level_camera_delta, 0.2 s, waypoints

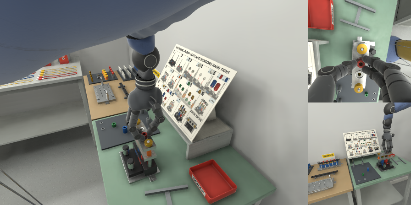R -39 415 477, -5 100 -1, -92 -5 -39, 12, tips 0 -18 177, 15 17 179, -15 17 178. Camera 1435, -1 53 85, 100 2 0

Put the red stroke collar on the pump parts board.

R500500500500500500488t500506497i500495498m500497498
